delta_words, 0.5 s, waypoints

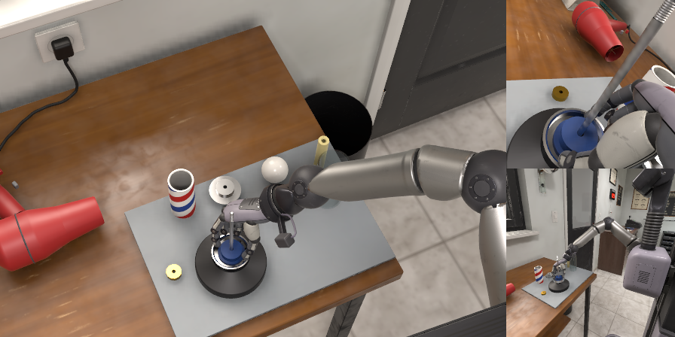R 3 1285 560, -17 91 -39, -91 0 41, 26, tips 13 12 105, 12 65 105, 6 38 53, -9 36 47. Base. Camera 1367, 3 87 49, 100 -3 0

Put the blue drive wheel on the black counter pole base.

R up 19 tipaway 0 open 1t500500500i500501500m500498509r500498507
